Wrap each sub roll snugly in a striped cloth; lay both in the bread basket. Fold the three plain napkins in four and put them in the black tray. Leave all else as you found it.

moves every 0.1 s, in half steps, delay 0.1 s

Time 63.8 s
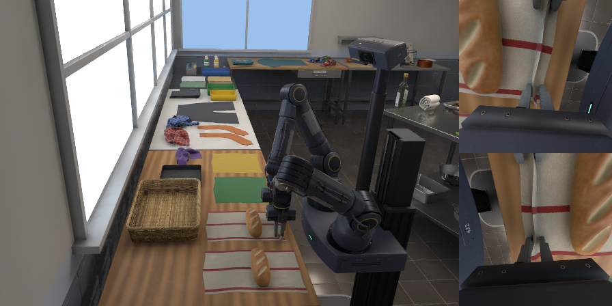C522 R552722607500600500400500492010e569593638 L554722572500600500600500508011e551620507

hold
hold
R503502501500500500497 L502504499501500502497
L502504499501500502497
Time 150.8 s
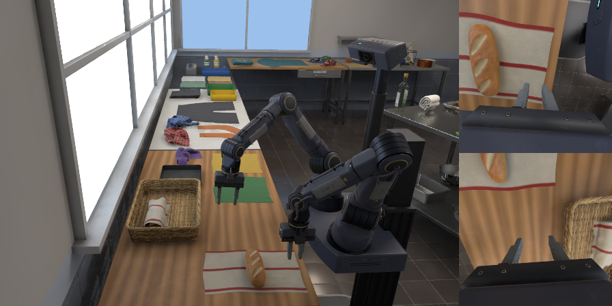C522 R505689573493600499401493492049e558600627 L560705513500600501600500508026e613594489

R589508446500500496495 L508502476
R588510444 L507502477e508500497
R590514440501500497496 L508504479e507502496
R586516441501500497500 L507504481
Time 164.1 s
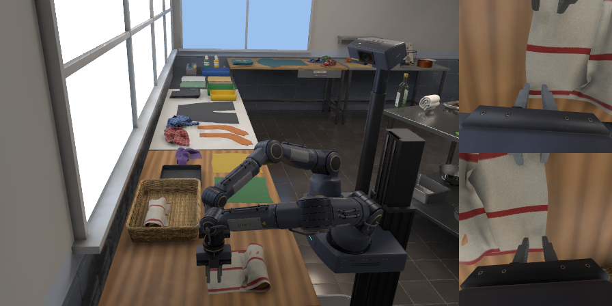C522 R489718534500600500400500493027e541639591 L490718499501600500600499508024e561636476

L498498501
hold
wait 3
R504502502 L501502502
R503506501 L501506502
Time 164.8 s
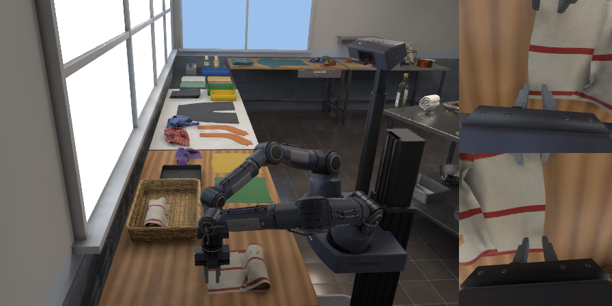C522 R489718534500600500400500493027e541640590 L490718499500600500600500508024e561636476

R501508502 L502510503
R502508503 L502508503
R502508503 L504508502
R504508502 L503508501
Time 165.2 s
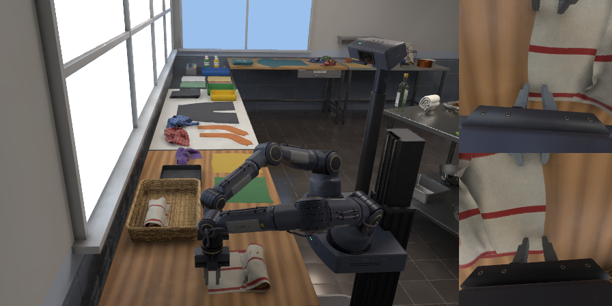C522 R489720534500600500400500493027e541641590 L490720499500600500600500508024e561637476

R503508501 L503508501499500503500
R501508502 L501506502
R502504503 L502502503
R502500503
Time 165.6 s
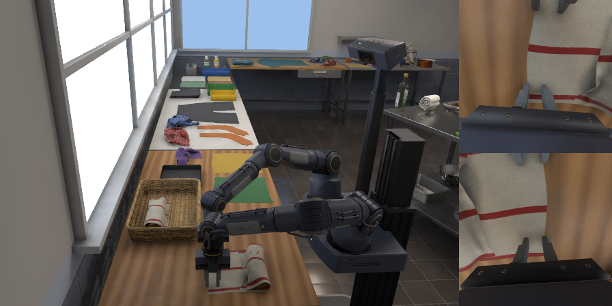C522 R489722534500600500400500493027e540642590 L490722499499600500600501508025e561637476

R501498502498500501497
R501498502500500500509 L501500502
hold
hold
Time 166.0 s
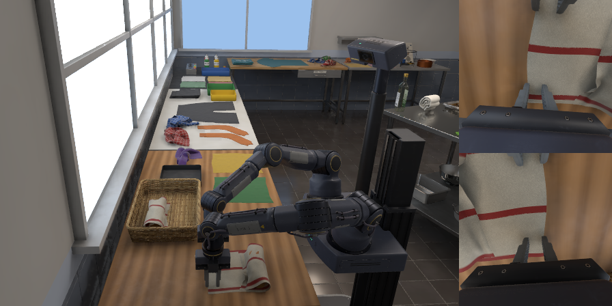C522 R489722534500600500400500493024e540642590 L490722499499600500600501508025e561637476

hold
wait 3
R501500502
R501502502 L501502502
R504506502
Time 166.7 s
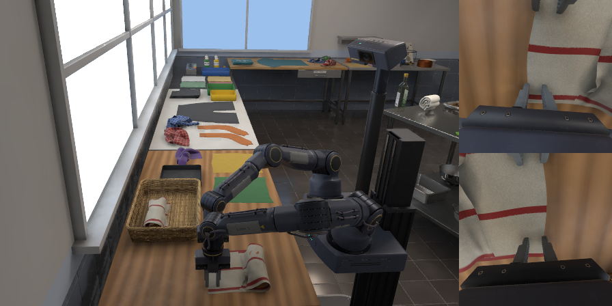C522 R489722534500600500400500493026e540642590 L490722499499600500600501508025e561637476

hold
R504506502500500500490 L501504502500500500491
hold
hold
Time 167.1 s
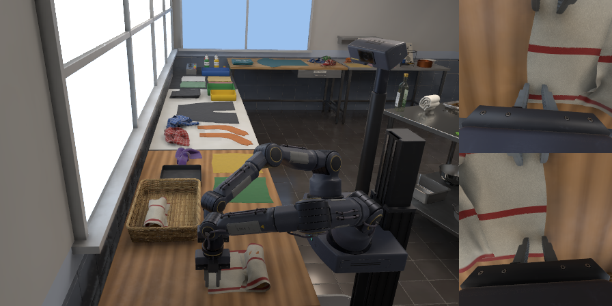C522 R489722534499600500400499493026e540642590 L490722499499600500600501508023e561638476

hold
hold
hold
hold
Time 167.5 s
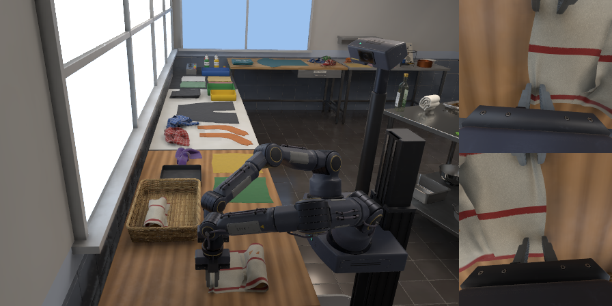C522 R489722534499600500400499493016e540642590 L490722499499600500600501508016e561638476

R502506503
R502506503500498500492 L501502502500500500492
hold
hold
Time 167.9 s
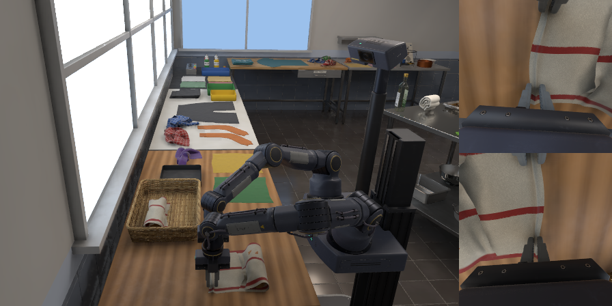C522 R489722534499600500400499492007e540642590 L490722499499600500600501508016e561638476

L503504501
R504504502
L503504501500500500503
R504506502499500498495 L503504501500500500495
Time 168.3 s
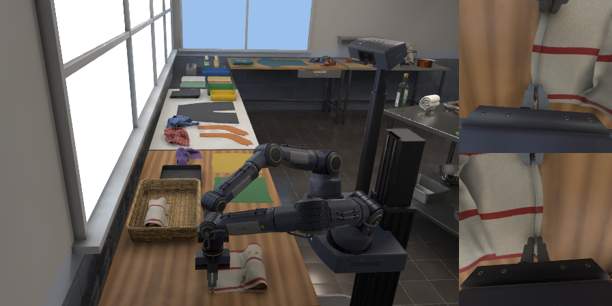C522 R489722534499600500400499492007e540642590 L490722499499600500600501508006e561638476

hold
L503502501
R502504503
L501504502
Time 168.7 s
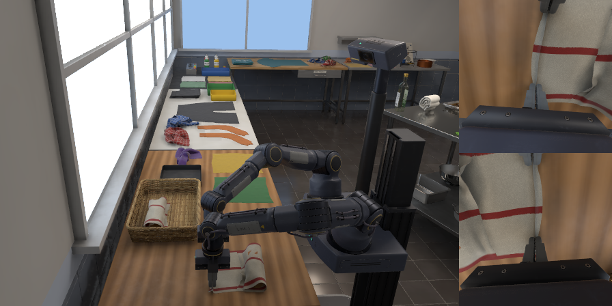C522 R489722534500600499400500492002e540642590 L490722499499600500600501508002e561638476

R502506503
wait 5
R504500502 L504496502
R504492502502502499500 L506490501499500498500
R507480503 L510478501
R508468502501500502500 L513468501
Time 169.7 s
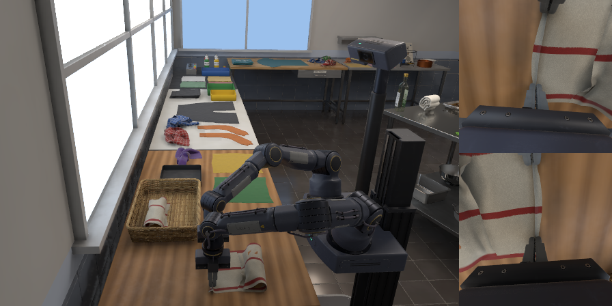C522 R489721534500600500400500493002e541641590 L490721499500600500600500508002e561636476

R514460503 L515460502
R514458503 L515458502
R518458503 L517458504
R521458503 L518458503
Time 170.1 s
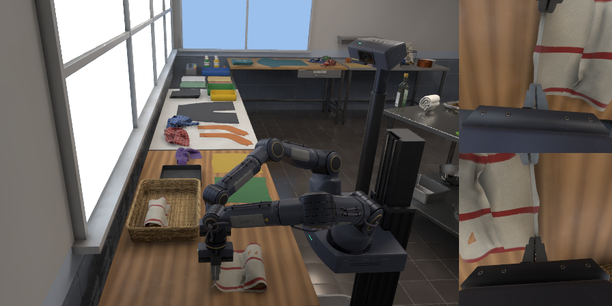C522 R491713534500600500400500493002e543634592 L493713499500600500600500508002e565630476

R525460503 L523460502
R528462503 L527462504
R528466503 L529464505
R533466503 L533466503e526482493
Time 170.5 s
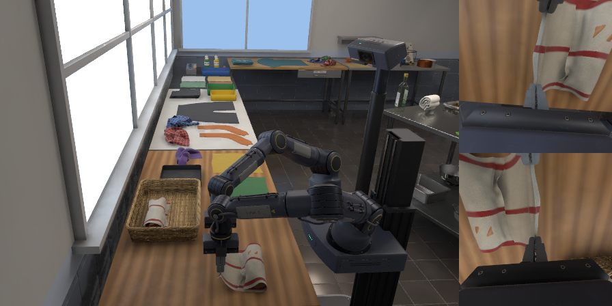C522 R496705535499600500400499493002e546627594 L498705500500600500600500508002e570624476

R535470504 L535470504
R538474504 L538474504
R538478504 L538476504
R540480503 L539480506
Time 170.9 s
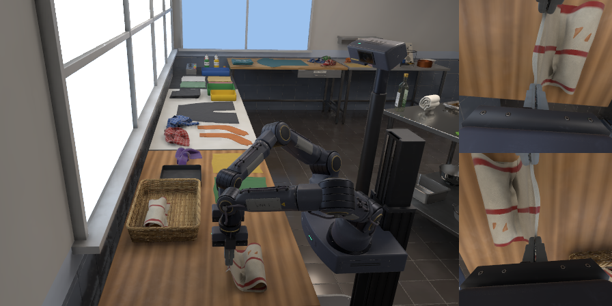C522 R504699535499600500400499493002e549619597 L505699500500600500600500508002e578619475

R543484504 L541484505
R545486504 L545486504
R546490506 L545488504
R545492504 L545492504
